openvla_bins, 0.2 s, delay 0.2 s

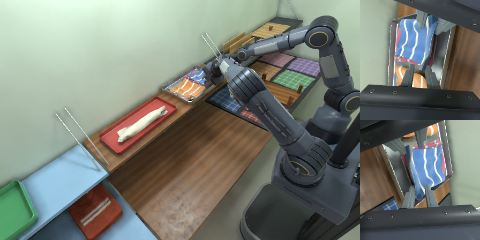R 218 -272 1170, -46 27 84, -45 -89 4, 22. L 147 -227 1129, -26 14 95, 63 77 6, 25. Base. Camera 1013, -10 -72 -69

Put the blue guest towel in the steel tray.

128 127 126 127 128 127 50 128 127 127 128 128 128 57 128 128 128
